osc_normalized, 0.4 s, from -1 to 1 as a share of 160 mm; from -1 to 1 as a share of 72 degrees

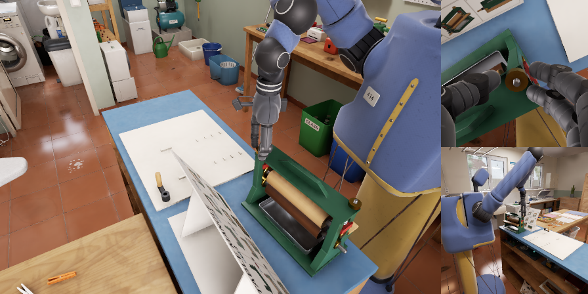R 558 25 1109, 0 -1 -100, -28 -96 1, 31, tips 0 -28 177, 15 26 178, -15 26 178. Base. Camera 830 580 1595, -21 -75 -62, -96 27 0

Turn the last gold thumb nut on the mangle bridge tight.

[0.000, -0.003, 0.001, -0.004, 0.005, 0.214, 0.59, 0.000, 0.000, 0.000, 0.000, 0.000, 0.000, 0.000, 0.000, 0.000, 0.000, 0.000, 0.000]
